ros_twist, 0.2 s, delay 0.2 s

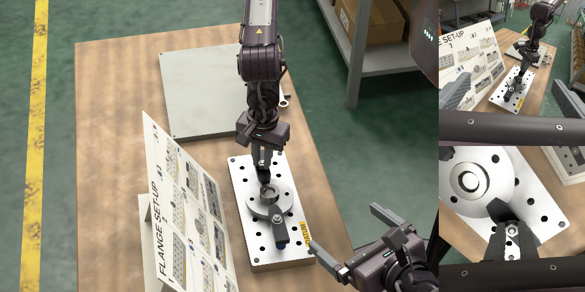R 443 -150 67, 0 0 -100, 67 -74 0, 16. L 492 273 339, 11 -95 -28, -98 -15 13, 110. Base. Camera 901 826 1208, -24 -66 -71, -93 38 -4

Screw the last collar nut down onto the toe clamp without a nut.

right_twist: {linear: {x: 0.002, y: 0.004, z: 0.000}, angular: {x: 0.00, y: -0.01, z: -2.19}}
right_gripper: {position: 0.000}
left_twist: {linear: {x: 0.000, y: 0.000, z: 0.000}, angular: {x: 0.00, y: 0.00, z: 0.00}}
left_gripper: {position: 0.110}
cmd_vel: {linear: {x: 0.000, y: 0.000}, angular: {z: 0.00}}
